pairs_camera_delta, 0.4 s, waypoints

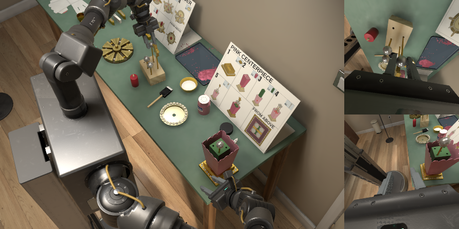R 130 243 1398, -51 -17 84, 75 -57 34, 45. L -100 -337 1930, 23 77 60, 86 -45 24, 26. Base. Camera 1565, -6 -57 -82

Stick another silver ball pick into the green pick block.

R: position x=+0 y=+0 z=+0 | L: position x=-35 y=-38 z=-86 rotation rx=-0.2 ry=+0.0 rz=+0.6 grip=-4 | base forward=+0 left=+0 turn_left=+0.0
